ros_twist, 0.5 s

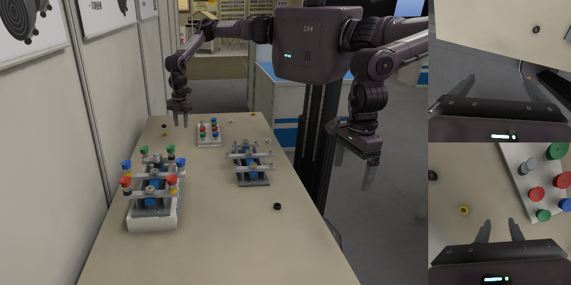R 388 -439 83, 1 1 -100, -45 89 1, 39. L 436 382 191, 0 0 -100, -52 -86 0, 110. Base. Camera 1149 624 609, -61 -66 -44, -73 68 -2

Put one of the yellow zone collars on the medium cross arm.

right_twist: {linear: {x: 0.054, y: -0.184, z: -0.030}, angular: {x: 0.00, y: 0.00, z: 0.00}}
right_gripper: {position: 0.039}
left_twist: {linear: {x: 0.000, y: -0.001, z: 0.000}, angular: {x: 0.00, y: 0.00, z: 0.00}}
left_gripper: {position: 0.110}
cmd_vel: {linear: {x: 0.000, y: 0.000}, angular: {z: 0.000}}
